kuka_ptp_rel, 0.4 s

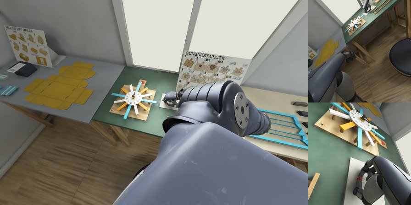R joints -45 37 28 102 66 -39 -30, 283 -496 5, 0 0 -100, 100 8 0, 2, tips 18 34 106, 18 57 108, 6 45 63, -10 42 57, -22 41 51. L joints -46 56 51 122 103 -85 -63, 284 399 232, 0 0 -100, -35 94 0, 96, tips 15 29 113, 21 -122 113, 4 -123 115, -12 -123 111, -29 -118 91. Torso joints 789. Base. Head -54 55. Camera 93 -58 699, 34 -46 -82, -81 -59 0

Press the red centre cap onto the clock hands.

R: PTP_REL {A1 -0.88, A2 0.25, A3 1.15, A4 1.50, A5 -0.18, A6 -0.85, A7 1.12}
R: GRIP(0.6)
R: SET_thumb({thumb_x 1.0, thumb_y 2.0, thumb_z -1.0})
R: SET_index({index_x 1.0, index_y -1.5, index_z -1.5})
R: SET_ring({ring_x 0.3, ring_y 1.0, ring_z -1.0})
